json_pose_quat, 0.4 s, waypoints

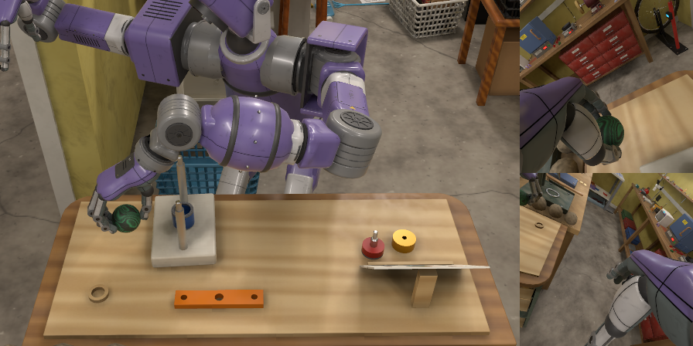R 318 -401 1153, 0 0 -100, 100 0 0, 96, tips 15 -12 123, 21 106 124, 4 106 125, -13 107 122. L 559 -51 1030, 1 0 -100, -51 86 0, 43, tips 15 -18 124, 21 -76 125, 4 -77 125, -12 -70 122. Base. Camera 1241 433 1827, -71 -25 -66, -33 94 0
{"right": {"position": [0.318, -0.401, 1.153], "rotation": [0.000, -0.707, -0.707, 0.000], "gripper": 0.096, "thumb": [0.015, -0.012, 0.123], "index": [0.021, 0.106, 0.124], "middle": [0.004, 0.106, 0.125], "ring": [-0.013, 0.107, 0.122]}, "left": {"position": [0.559, -0.051, 1.030], "rotation": [0.004, -0.263, 0.965, -0.001], "gripper": 0.043, "thumb": [0.015, -0.018, 0.124], "index": [0.021, -0.076, 0.125], "middle": [0.004, -0.077, 0.125], "ring": [-0.012, -0.070, 0.122]}, "base": [0.000, 0.000, 0.000]}

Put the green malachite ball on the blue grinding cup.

{"right": {"position": [0.317, -0.401, 1.153]}, "left": {"position": [0.474, -0.013, 1.056], "rotation": [-0.002, -0.213, 0.977, 0.000], "gripper": 0.028, "thumb": [0.016, -0.043, 0.118], "index": [0.020, -0.060, 0.122], "middle": [0.004, -0.068, 0.123]}}
